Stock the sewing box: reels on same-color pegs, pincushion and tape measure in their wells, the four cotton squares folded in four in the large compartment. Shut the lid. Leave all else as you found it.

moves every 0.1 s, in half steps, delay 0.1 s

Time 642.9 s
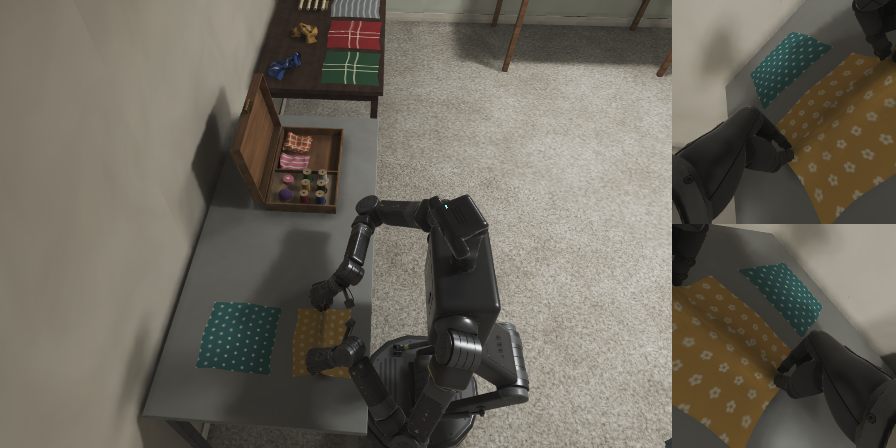C552 R482872447500600500401500487000t514536625i517550625m506545563r490543556l478542551e528834527 L482871395500600500598500480000t515462625i517449626m506455563r490457556l478458551e546858333

R496450500500502502500 L492450501500504502500
R496452500e484476500 L492452501
R496452502 L490452499500504500500
R494450503500502502500 L490452499500504502500
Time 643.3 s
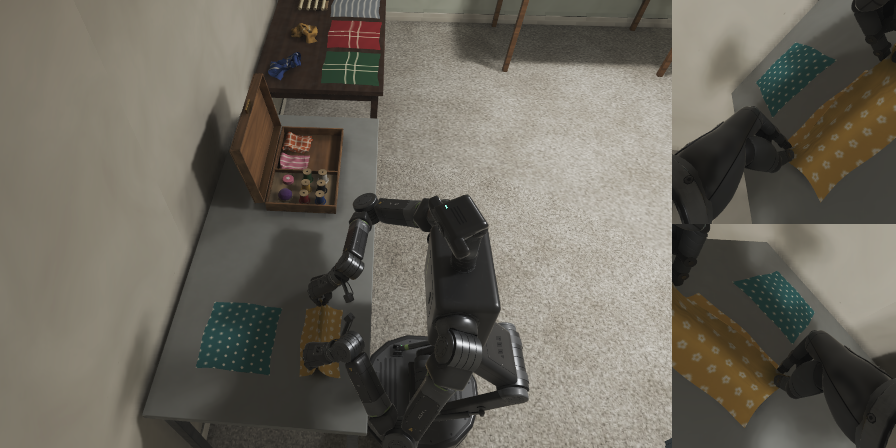C552 R481862447499600500401499488000t514536625i517550625m506545563r490543556l478542551e525829526 L480861395500600501597501477000t515462625i517449626m506455563r490457556l478458551e540856334

R496452500 L488454501500504502500
R496450500500502502500 L490454503500504502500
R494452505 L488454503500504502500
R491454509500502502500 L488454505500504502500
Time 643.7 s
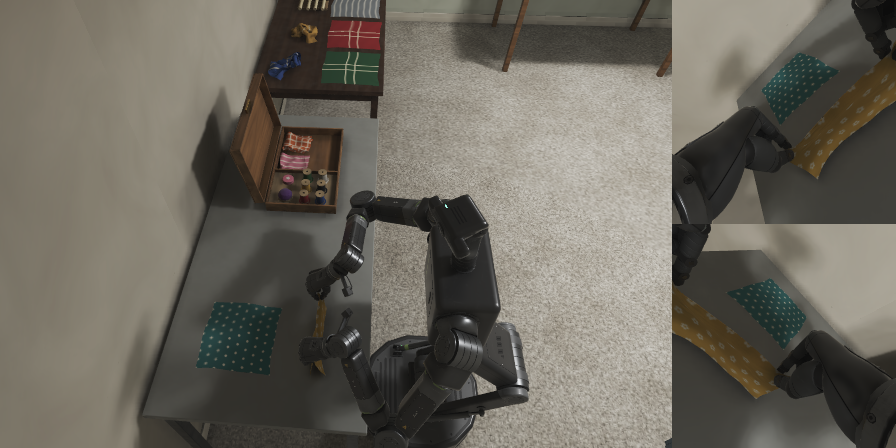C552 R480852448498600500401498489000t514536625i517550625m506545563r490543556l478542551e522825525 L477852396498600501597502474000t515462625i517449626m506455563r490457556l478458551e533852336

R488460519 L485458513500504502500
R485468528 L482464524
R482480538498500502500 L479476534500502502500
R480488542 L480486540t504470486
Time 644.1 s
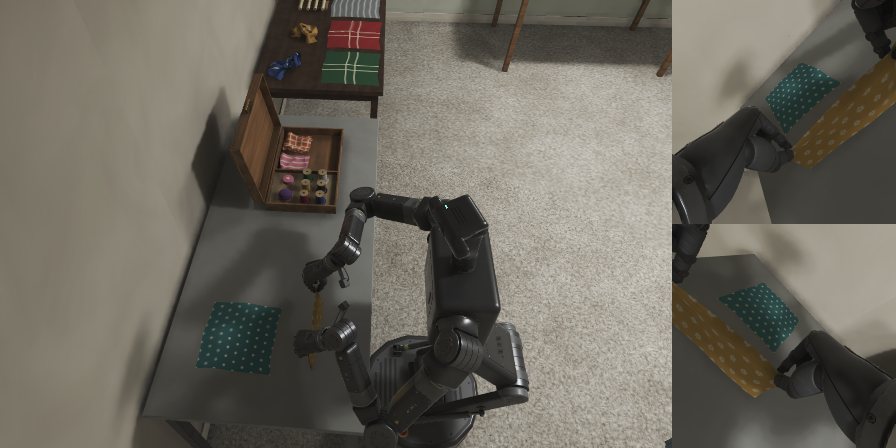C552 R476846453496600500401496490000t514536625i517550625m506545563r490543556l478542551e523822529 L473845400497600501596503472000t515462625i517450625m506455563r490457556l478458551e526849341

R482494544e520486536 L480494544
R480496544 L480498544
R480498544500500502500 L480498542500500502500
R482498542 L482496542
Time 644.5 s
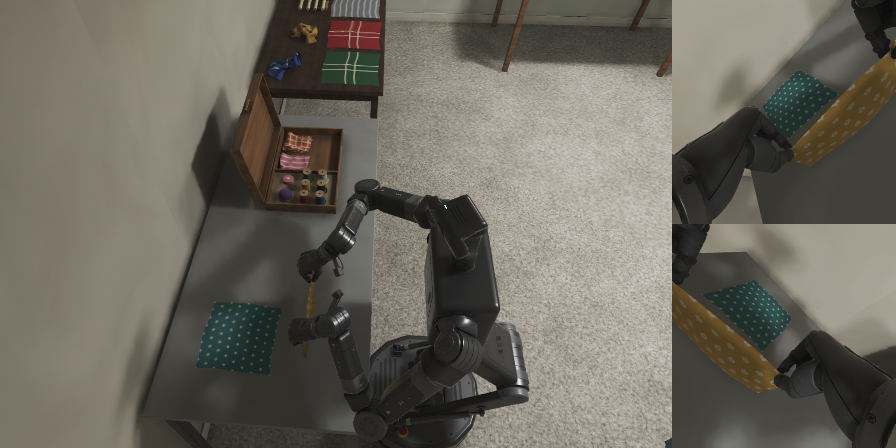C552 R472845462496600500401496489000t514536625i517550625m506545563r490543556l478542551e527820536 L468845409497600501596504472000t515462625i517450625m506455563r490457556l478458551e520848348

R482498542 L482498542
R482498544 L482498542500500502500
R480498544500500502500 L480496542
R480496544 L480496544
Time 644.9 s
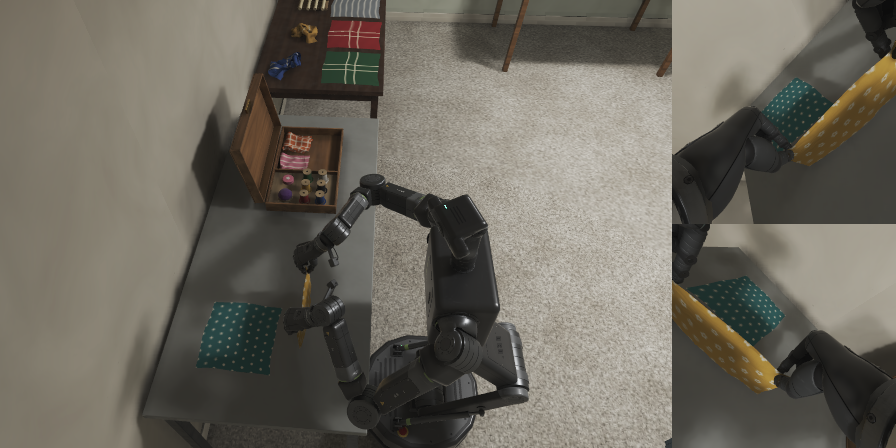C552 R467845472495600500401495489000t514536625i517550625m506545563r490543556l478542551e532819541 L464845419496600501596504472000t515462625i517450625m506455563r490457556l478458551e517847356

R480496542 L480496542502500502500
R482496542 L482498542
R482496542500502502500 L482498542e480480522
R482498540 L482498542500500502500e475468510
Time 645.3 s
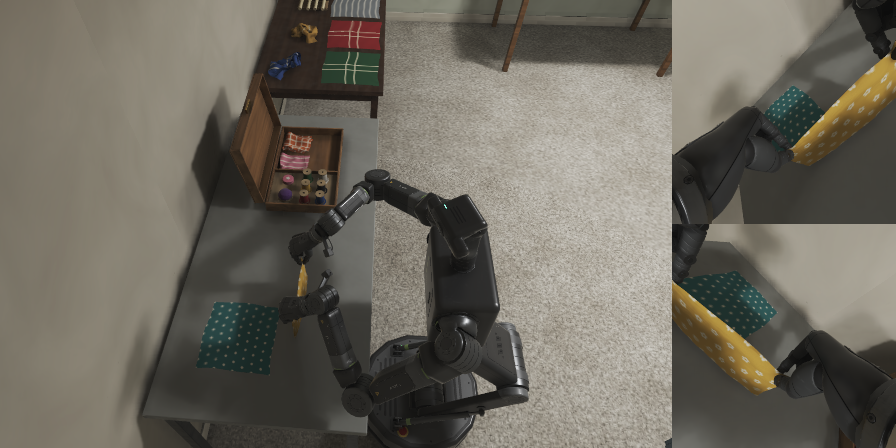C552 R463845480494600500401494490000t514536625i517550625m506545563r490543556l478542551e536817545 L460845427495600502596505472000t515462625i517450625m506455563r490457556l478458551e513845363

R480498542500500502500 L480496540e473464507
R480498540 L480496540e475466510
R480496542 L480498542502500502500e475464512
R482496540 L482498542e475466516
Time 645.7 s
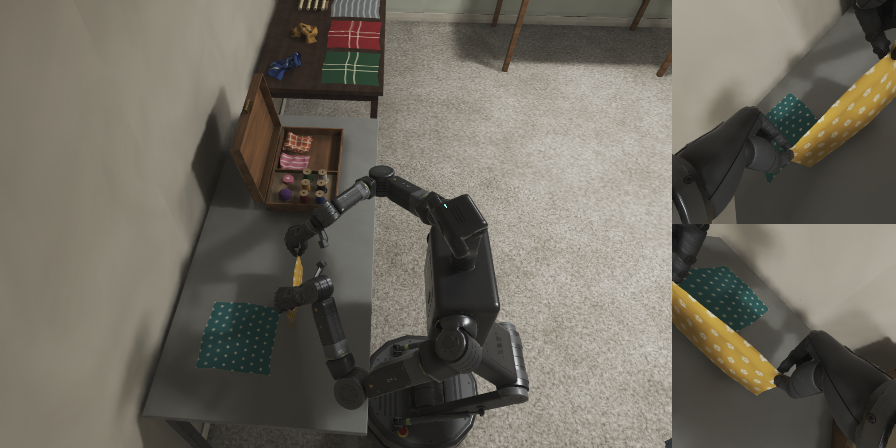C552 R459845489494600499401494490000t514536625i517550625m506545563r490543556l478542551e539816548 L456844436495600501596506472000t515462625i517450625m506455563r490457556l478458551e507837365

R482496542500500502500 L482498540e480474524
R482496540 L482496540500500502500
R480496542 L480496540
R480498542 L480496542
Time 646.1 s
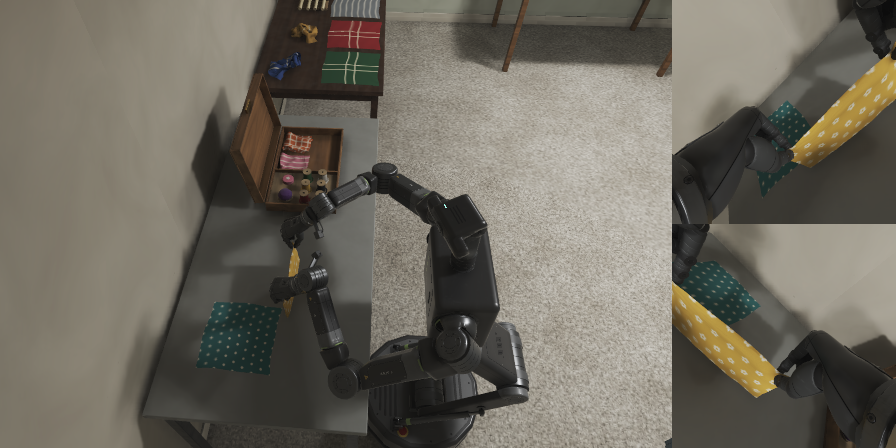C552 R455845498493600499401493489000t514536625i517550625m506545563r490543556l478542551e542814550 L451844445494600501596506472000t515462625i517450625m506455563r490457556l478458551e504832371

R480496542500500502500 L480496542
R482496540 L482496540502500502500
R482496540 L482496540
R482498540 L482498540
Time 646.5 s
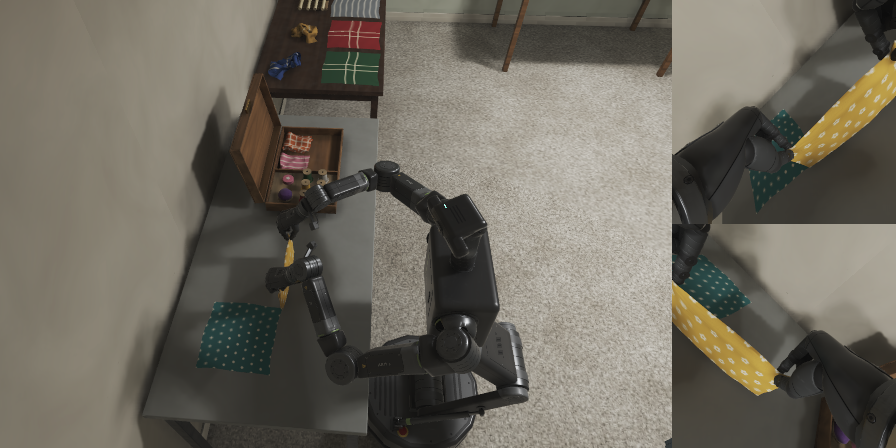C552 R450844507493600499401493489000t514536625i517550625m506545563r490543556l478542551e543814551 L447844454494600502596507472000t515462625i517450625m506455563r490457556l478458551e503829380

R480496542500500502500e505490506 L482496542500500502500e491470535
R480496542 L482498542e487460527
R482498540500500504500 L480498540500500504500e486456525
R482500538 L480502540502500504500e491462529
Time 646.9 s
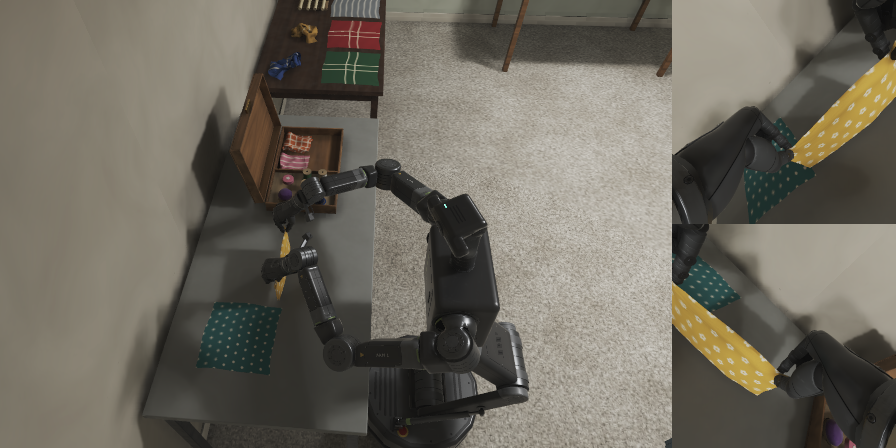C552 R446845516491600499401491489000t514536625i517550625m506545563r490543556l478542551e544812552 L443844463493600502596508472000t515462625i517450625m506455563r490457556l478458551e501822386

R482504540500502504500 L480502538502500504500e495464527
R482508538501502506500 L484508538502500504500e497468530
R485514536499500506500 L485512536503500508500e497472528
R491518531499500508500 L489516531503500510500e500480522
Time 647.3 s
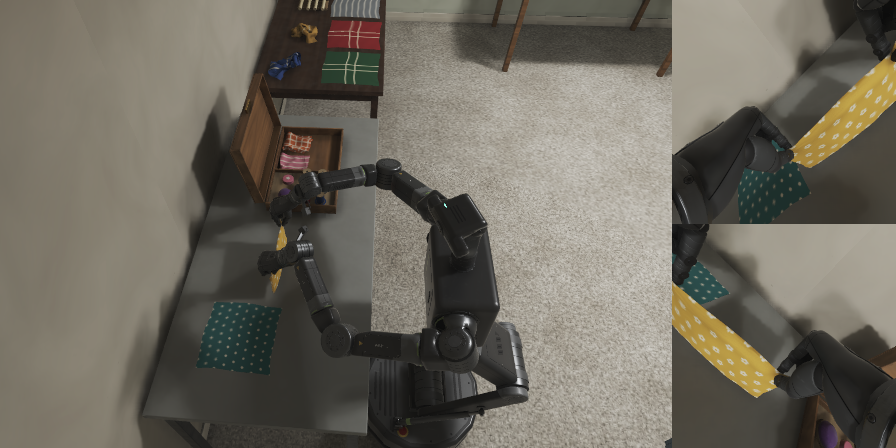C552 R442847524488599499401488490000t514536625i517550625m506545563r490543556l478542551e545812553 L438846472489599503595511472000t515462625i517450625m506455563r490457556l478458551e500815392

R506522522499500510500 L504522520503500510500e499490506
R521524508499500512500 L521524510505500510500e495498490
R532526499499500512500 L532526501505500512500e494504476
R536524497499500510500 L536526497503500512500e496502476
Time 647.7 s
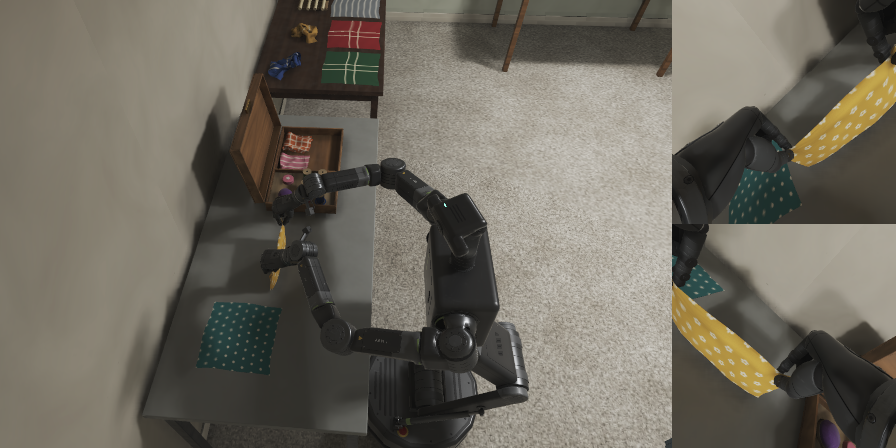C552 R445853527480598498403480490000t514536625i517550625m506545563r490543556l478542551e552814556 L442852475481598506594520473000t515462625i517450625m506455563r490457556l478458551e499815390

R538524496499500510500 L536526495503500510500e496500478
R536526497499500510500 L536526495503500508500e498508482
R536528495499500508500 L538528494503500508500e503520486
R534524497499500508500 L536524495503500508500
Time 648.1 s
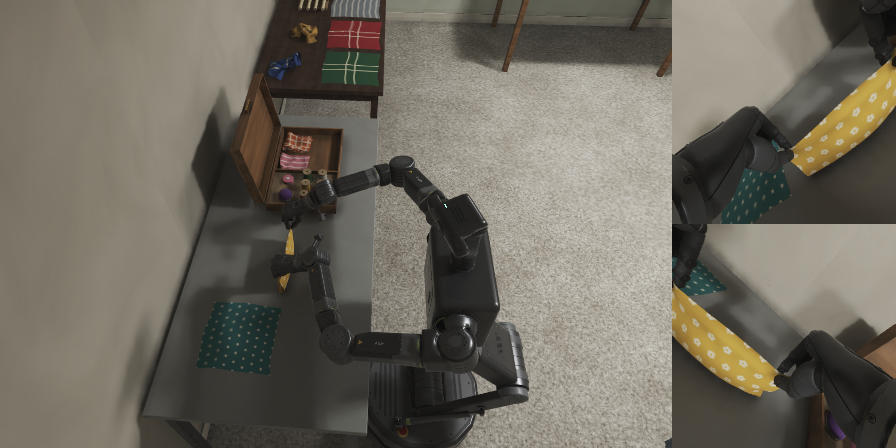C552 R451858527474597497404474490000t514536625i517550625m506545563r490543556l478542551e560815559 L448857474476597507593525473000t515462625i517450625m506455563r490457556l478458551e499816386

R524514496 L522514496
R512506497 L510504499
hold
hold
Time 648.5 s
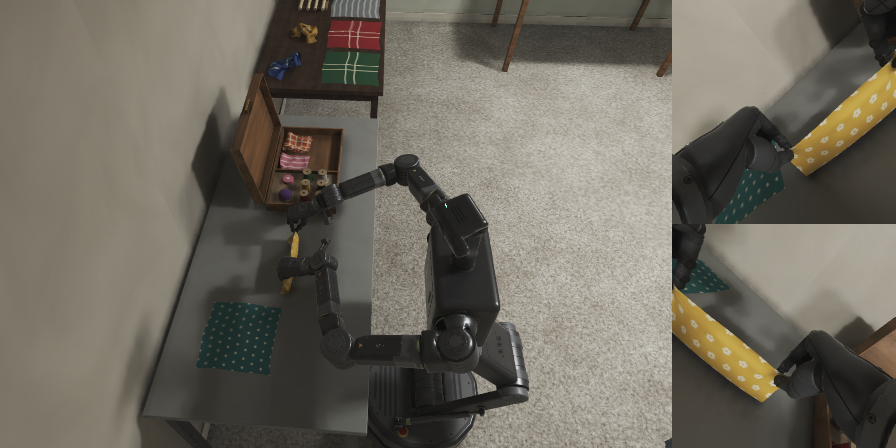C552 R454860527472596497405472490000t514536625i517550625m506545563r490543556l478542551e563815560 L450860474474596508592527473000t515462625i517450625m506455563r490457556l478458551e499818385

hold
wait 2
R504494496 L502496496
L501496494
R502496496
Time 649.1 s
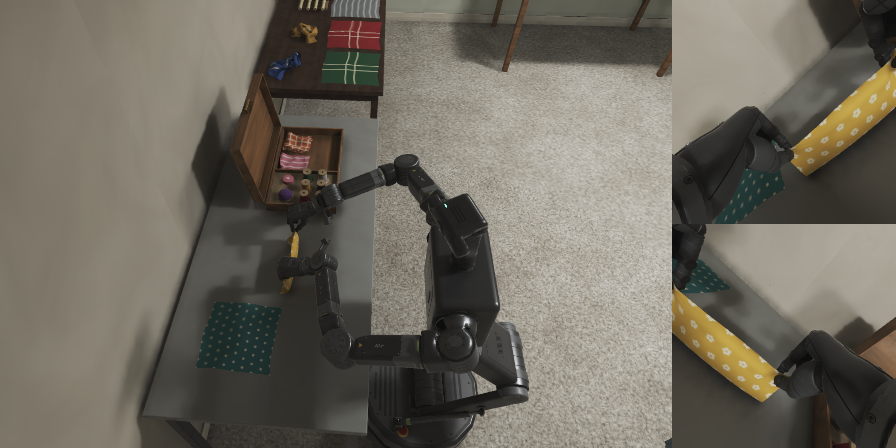C552 R454860526472596497404472490000t514536625i517550625m506545563r490543556l478542551e563814560 L450859474474596508592527473000t515462625i517450625m506455563r490457556l478458551e499818384

hold
hold
hold
hold
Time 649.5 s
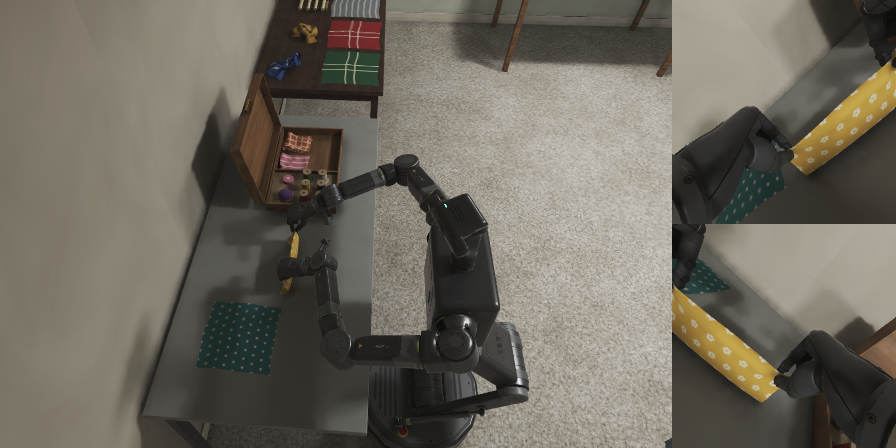C552 R454860526472596497404472490000t514536625i517550625m506545563r490543556l478542551e563815560 L450859474474596508592527473000t515462625i517450625m506455563r490457556l478458551e499818384

R516508496500500504500 L516510496500500504500
R530520495501500508500 L530522497503500508500
R538528496499500508500 L540528496503500510500
R538526496499500508500 L538526496503500508500
